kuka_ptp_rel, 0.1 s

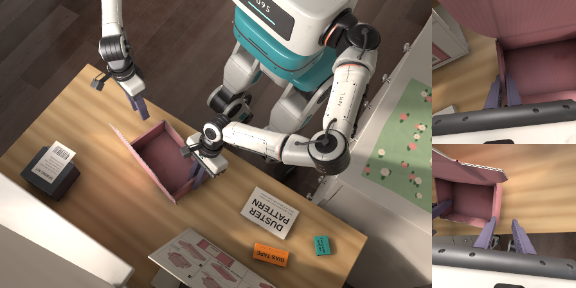R joints 86 36 -89 90 -85 76 -123, 509 -116 116, 2 24 -97, -7 -97 -25, 40. L joints 92 32 -115 103 -119 63 -100, 525 142 34, 38 3 -92, -5 -100 -6, 11. Torso joints 329. Base. Camera 786 477 1338, -28 -27 -92, -73 68 2

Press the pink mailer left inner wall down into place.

L: GRIP(0.4)
